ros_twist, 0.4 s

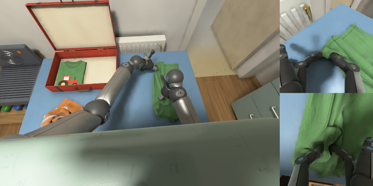R 414 -192 24, 1 -2 -100, 38 -92 2, 9, tips 0 -14 144, 23 100 132, 0 13 146, -23 98 134. L 674 -150 22, 45 -54 -71, -78 -63 -2, 20, tips 0 20 145, 23 -103 129, 0 -18 146, -23 -101 131. Base. Head -5 64. Camera 116 -6 734, 44 -4 -90, -8 -100 0

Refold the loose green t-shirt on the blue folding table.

right_twist: {linear: {x: 0.000, y: 0.000, z: 0.000}, angular: {x: 0.00, y: 0.00, z: 0.00}}
right_gripper: {position: 0.000}
right_thumb: {thumb_x: 0.000, thumb_y: 0.027, thumb_z: -0.010}
right_index: {index_x: 0.000, index_y: -0.017, index_z: 0.014}
right_middle: {middle_x: 0.000, middle_y: -0.044, middle_z: -0.018}
right_ring: {ring_x: 0.000, ring_y: -0.018, ring_z: 0.015}
left_twist: {linear: {x: 0.000, y: 0.000, z: 0.000}, angular: {x: 0.00, y: 0.00, z: 0.00}}
left_gripper: {position: 0.010}
left_thumb: {thumb_x: 0.000, thumb_y: -0.012, thumb_z: 0.000}
left_index: {index_x: 0.000, index_y: 0.000, index_z: 0.000}
left_middle: {middle_x: 0.000, middle_y: 0.016, middle_z: 0.000}
left_ring: {ring_x: 0.000, ring_y: 0.003, ring_z: 0.003}
cmd_vel: {linear: {x: 0.000, y: 0.000}, angular: {z: 0.000}}
head: {pan: 0.00, tilt: 0.00}
